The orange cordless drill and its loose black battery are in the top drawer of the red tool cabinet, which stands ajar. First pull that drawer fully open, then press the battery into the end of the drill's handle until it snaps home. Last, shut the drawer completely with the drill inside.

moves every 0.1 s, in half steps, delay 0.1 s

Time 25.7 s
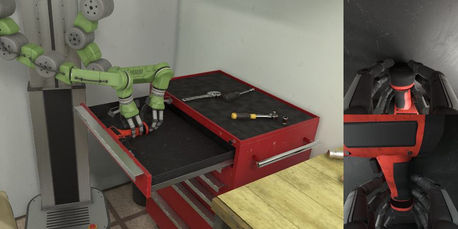C527 R468695594519597512446500584044t518465647i518525647m482531647r482470647e381625600 L486694606480597487554499416028t518522647i518478647m482466647r482541647e424642636

Rt500531489i500460479m500459482r500542480 Lt500495500i500505500
Ri500461480r500540481 Lt500495500i500505500
Rt500529490m500461483r500539482 Lt500495500i500505500
Lt500495500i500505500
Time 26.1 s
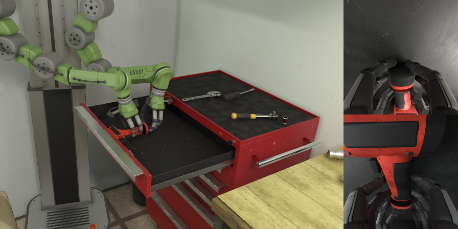C527 R468694594522597514446500584039t518468646i518523646m482528646r482473646e379626600 L486694606480597487554500416016t518515647i518484647m482466647r482541647e424642636

Rt500528490 Lt500495500i500505500
Lt500495500i500505500
Lt500495500i500505500
Lt500495500i500505500
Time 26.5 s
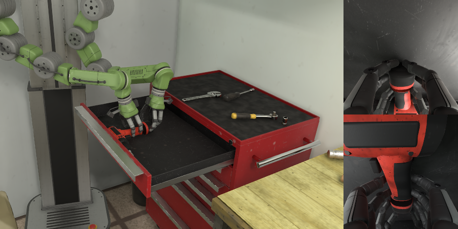C527 R468694594522597514446500584039t518468646i518523646m482528646r482473646e379626600 L486694606480597487554500416004t518509647i518489647m482466647r482541647e424642636

Lt500496500i500505500
Lt500497498i500505497m500506499r500494499
Lt500488494i500518491m500520496r500479497
Lt500493497i500510495m500512498r500488499
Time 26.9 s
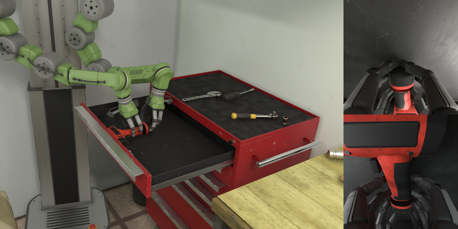C527 R468694594522597514446500584039t518468646i518523646m482528646r482473646e379626600 L486694606480597487554500416000t518506647i518493647m482467646r482540646e424642636

Lt500497499i500505498m500506499r500494500
Lt500498499i500504499
Li500504498
Li500504498
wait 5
Lt500498498
hold
Li500504498
Lt500498499
hold
hold
Li500503499
hold
hold
hold
L496498501
L489498498
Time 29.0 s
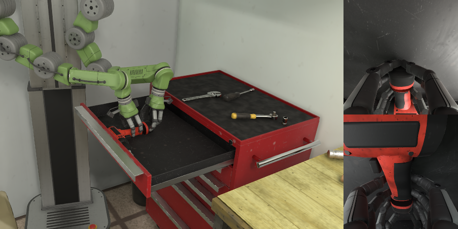C527 R468694594522597514446500584039t518468646i518523646m482528646r482473646e379626600 L486694606480597487554499416000t518506646i518493646m482467646r482539647e424642636

L485498492
L482498491
L482498491
L483500493
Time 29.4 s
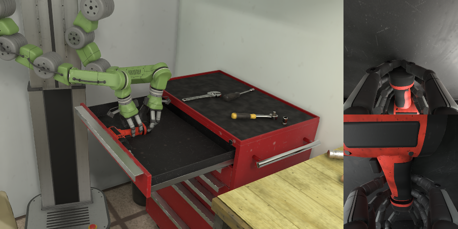C527 R468694594522597514446500584039t518468646i518523646m482528646r482473646e379626600 L483694605480597487554500416000t518506646i518493646m482467646r482539647e423642637

R498496500 L485500494
R503498504 L485500494
R507498507 L485500494
R510496509 L483500493t500488494i500517491m500520495r500479496
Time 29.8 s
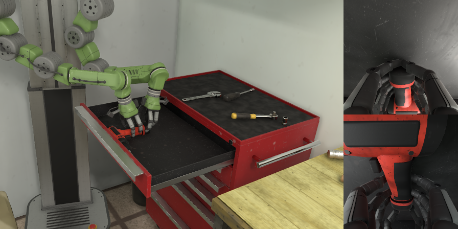C527 R468694593522597514446500584039t519468646i518524646m482528646r482473646e379626600 L481694603481597487554499416000t519506646i518493646m482468646r482539647e421642638

R512496510 L483500493t500479488i500530481m500535488r500464489
R514498514 L483500493t500474484i500536475m500541483r500456485
R517498515 Lr500457485
L480500491
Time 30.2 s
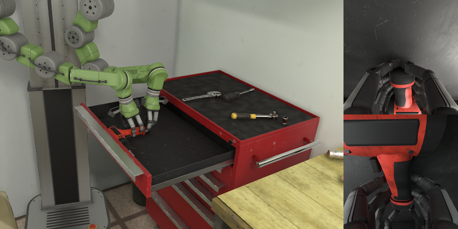C527 R469694594521597513446500584039t519468646i518524646m482528645r482473646e380625600 L481694603482598488554499416000t519503644i518493646m482470646r482538646e420642638

R514496514 Li500537474
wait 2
R508496509 L485500494
R501496506 L492500499
R494498501 L498500502
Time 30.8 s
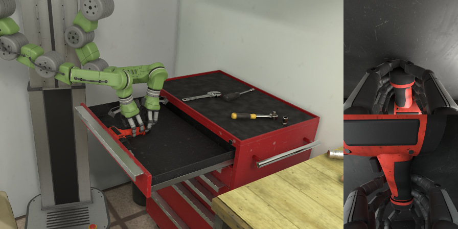C527 R469694594521597513446500584039t519468646i518524646m482528646r482473646e380625600 L481694604482598488554499416000t519503644i518493646m482469646r482538646e420642638

R489498498 L505500505
R489498498 L505500507
R491498497
hold
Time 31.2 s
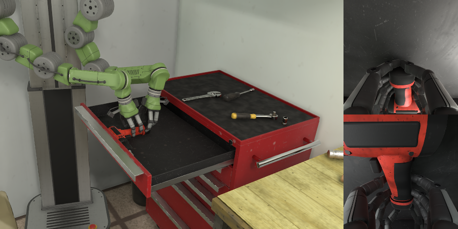C527 R468694594522596514446500584039t518468646i518524646m482528646r482473646e379626600 L481694604479597486554499416000t519503644i518493646m482469646r482538646e421642637

hold
R494498499t500515497i500479493m500479494r500521494 L505500505t500482489i500531480m500536486r500461488
R496498499t500499500i500499500m500499500r500501500 Lt500505499i500505495m500517496r500479496
Ri500501500m500501500r500499500 L503500504t500528503i500473501m500493500r500501500
Rt500499500i500501500m500501500r500499500 Lt500541503i500464502m500485501r500508501
Rt500499500i500501500m500501500r500499500 Lt500535502i500459502m500483500r500510500
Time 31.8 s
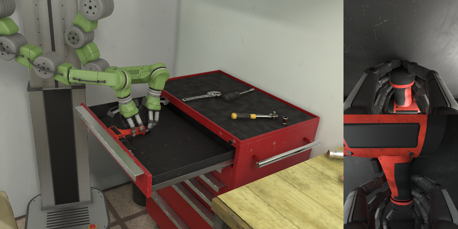C527 R468694594522597514446500584044t518466646i518526647m482530646r482471646e379626600 L481694604480597486554499416015t519517646i518486645m482466646r482539646e422642637

R496496501t500498500i500502500m500502500r500498500 Lt500521499i500473499m500487500r500510500
R496476501t500491500i500513499m500509500r500488500 L498498502i500488499m500495500r500504500
R494448501t500488500i500519499m500515500r500484500 Li500497500r500500499
R483420493t500491500i500515500m500512500r500487500 Lm500501500r500498500
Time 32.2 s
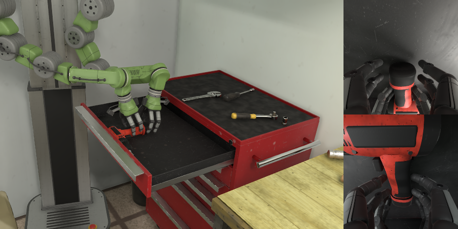C527 R468690593522597513446501584055t518461646i518532647m482535646r482466647e379625600 L482694604480597487554500416078t519546646i518453646m482452647r482548647e422642637

R466406481t500497500m500507500
R444416457496500503500r500498500 Lm500501500
R426434433492500503500
R417456416488502504500
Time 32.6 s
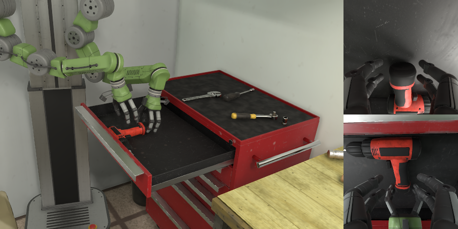C527 R460673587522597511446502584072t518455646i518544647m482544646r482456646e373623599 L482694604480597487554500416077t519546646i518453647m482453647r482546647e422642637

R416470407487502504500e447492486 Le502502500
R415478403485502505500e449490488 Le502504500
R415480403485502505500
R413480403483502505500
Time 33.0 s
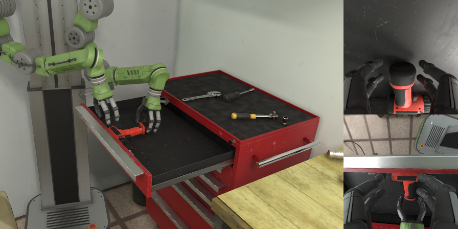C527 R442666566520598502447510585072t518455646i518544647m482544646r482456647e362622596 L482694604480597487554500416077t519546646i518453647m482453647r482546647e422642637

R413480403483500505500
R413480403485502505500
R413480403484502503500
R416480407484502503500
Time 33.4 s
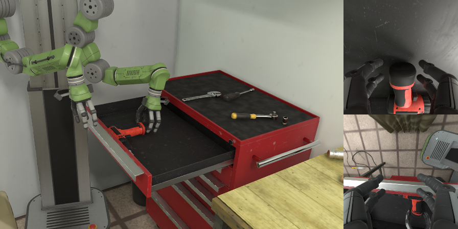C527 R425662546518598491448518584072t518455646i518544647m482544646r482456647e353621594 L482694604480597487554500416077t519546646i518453647m482453647r482546647e422643637

R420482410485502505500
R433484426487502504500e486504488
R448488444490500504500
R470492468494500503500
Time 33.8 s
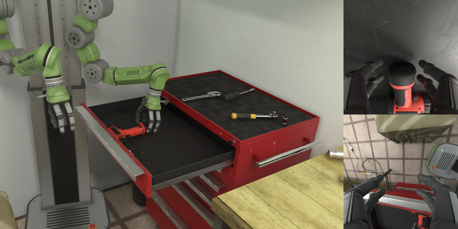C527 R410659528517597481449525582072t518455646i518544647m482544646r482456647e347621592 L482694604480597487554499416077t519546646i518453647m482453647r482546647e422643637

hold
hold
hold
R496500503
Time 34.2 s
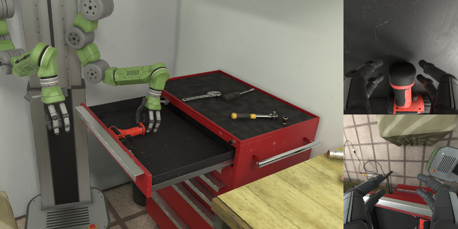C527 R407658525516597480448526582072t518455646i518544647m482544646r482456647e347621591 L482694604480597487554499416077t519546646i518453647m482454647r482546647e422643637

L498494502
L498472500
L500446498
R498498502 L510428484
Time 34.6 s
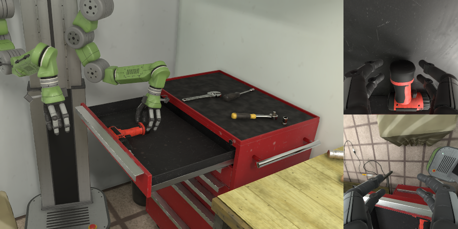C527 R407658525516597480448526582072t518455646i518544647m482544646r482456647e347621591 L482691604480597487554499416077t519546646i518453647m482454647r482546647e422642637

L521424466
L537442439
L549464419
L556474408
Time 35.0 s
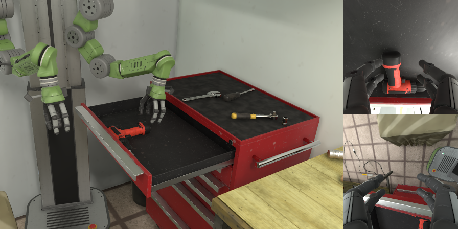C527 R407658525516597480448526582072t518455646i518544647m482544646r482456647e347621591 L488677594480597487554500416077t519546646i518453647m482454647r482546647e430635634

L549476407
L519478406501500496500
L484482403504500489500
L452488407508500485500
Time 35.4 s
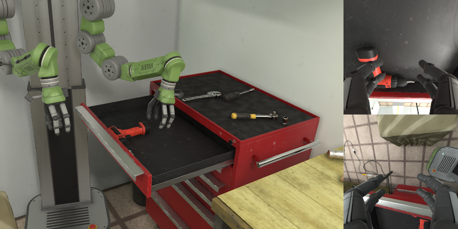C527 R408658525516597480448525582072t518455646i518544647m482544646r482456647e347621591 L495673574481598489554501416077t519546646i518453647m482454647r482546647e445633624

L434490409507500483500
L429492412507500483500
L431492412508500485500
L433492412508500485500
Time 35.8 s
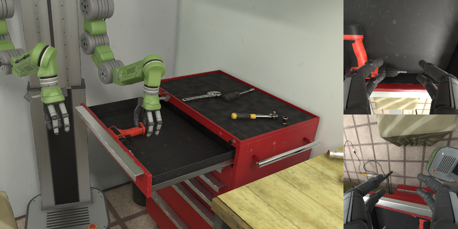C527 R407658525516597480448526582072t518455646i518544647m482544646r482456647e347621591 L483672555494600496553500415077t519546646i518453647m482454647r482546647e442635615

L430494410508500485500
L431494412508500485500
L431492412508500487500
L429492412510500486500
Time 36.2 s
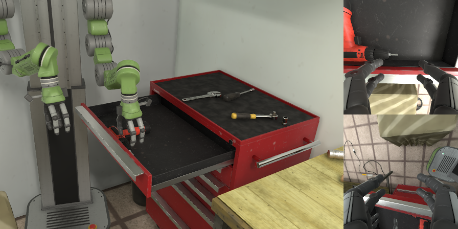C527 R407658525516597480448526582072t518455646i518544647m482544646r482456647e347621591 L469671535505600503553500416077t519546646i518453647m482454647r482546647e439634603

L429494414510502484500
L436502421506502485500
L446514432504500489500
L467538459503500493500
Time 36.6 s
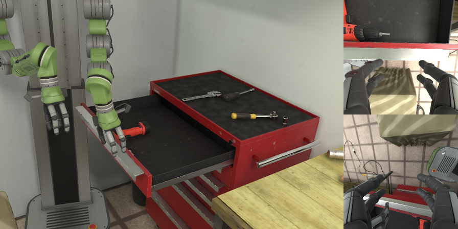C527 R407658525516597480448526582072t518455646i518544647m482544646r482456647e347621591 L455671518516598510553500415077t519546646i518453647m482454647r482546647e433628587

L487558484
L498562500
L503550506
L516528514
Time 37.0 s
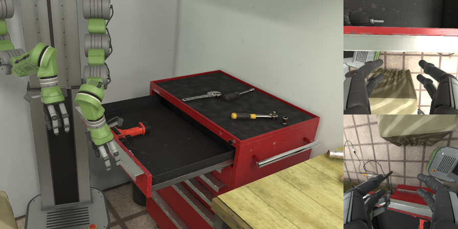C527 R407658525516597480448526582072t518455646i518544647m482544646r482456647e347621591 L452682513518598512553500415077t519546646i518453647m482454647r482546647e431630582

L530510521
L537500526
L541498530
L555498538
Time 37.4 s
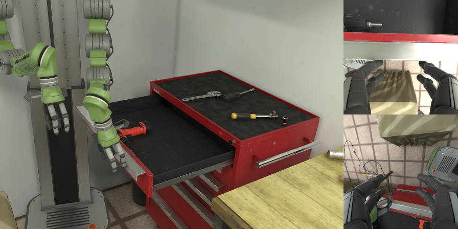C527 R407658525516597480448526582072t518455646i518544647m482544646r482456647e347621591 L458685517518598511553500415077t519547646i518454647m482454647r482546647e433633586

L564498542
L575500548
L584498553
L586498557t500500501
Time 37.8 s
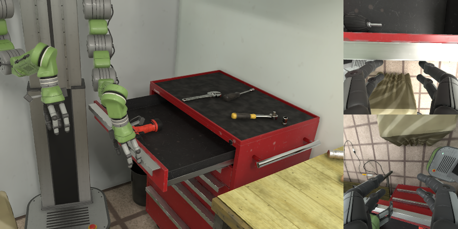C527 R407658525516597480448526582072t518455646i518544647m482544646r482456647e347621591 L472685526517598510553500415077t519547646i518454647m482454647r482546647e437635591

L586498557
L584498555
L584498555t500499500
L584500555
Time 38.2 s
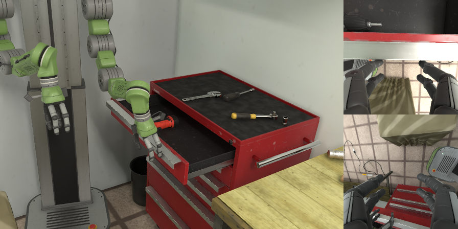C527 R407658525516597480448526582072t518455646i518544647m482544646r482456647e347621591 L491685537517598510553500415077t519546647i518453647m482454647r482546647e444637598

L584500555
L584498555
L584498555i500501500
L582498553i500501499
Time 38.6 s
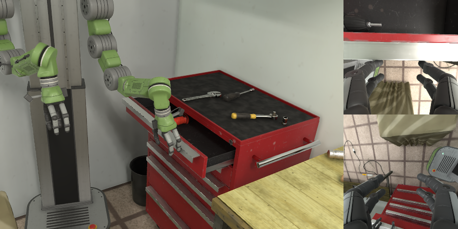C527 R407658525516597480448526582072t518455646i518544647m482544646r482456647e347621591 L509685549517598510553500415077t518546647i518453647m482454647r482546647e450637602

L578498552
L568498545t500501500
L557496539
L546496531
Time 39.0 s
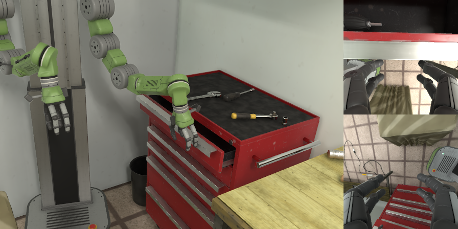C527 R407658525516597480448526582072t518455646i518544647m482544646r482456647e347621591 L525685559517598511553500415076t518546647i518454646m482454647r482546647e458635604

L534498525i500499501
L527496518
L521498517
L519496515
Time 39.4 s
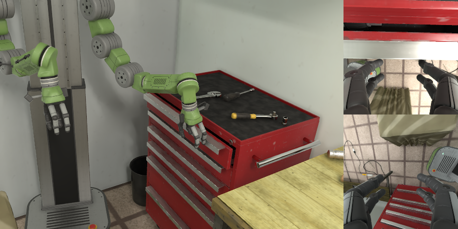C527 R407658525516597480448526582072t518455646i518544647m482544646r482456647e347621591 L533685564517598511553500415077t518546647i518453647m482454647r482546647e462634605

L521496517
L523498516
L518498513
L494496501
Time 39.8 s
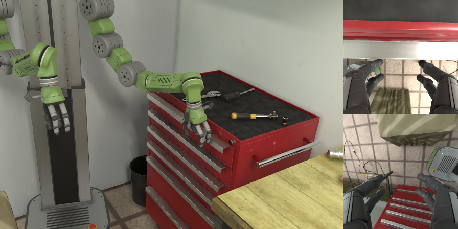C527 R407658525516597480448526582072t518455646i518544647m482544646r482456647e347621591 L538685567517598511553500415077t518546647i518453647m482454647r482546647e465633606

L471490486
L458478477
L458466477
L465464482
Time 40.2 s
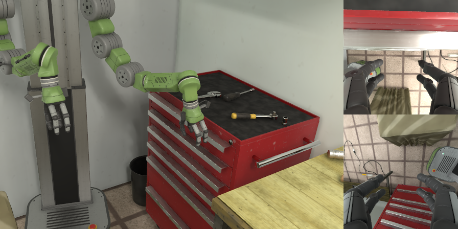C527 R407658525516597480448526582072t518455646i518544647m482544646r482456647e347621591 L532682563518598510553499415077t518546647i518453647m482454647r482546647e463633605

L473472486
L485482492
hold
hold
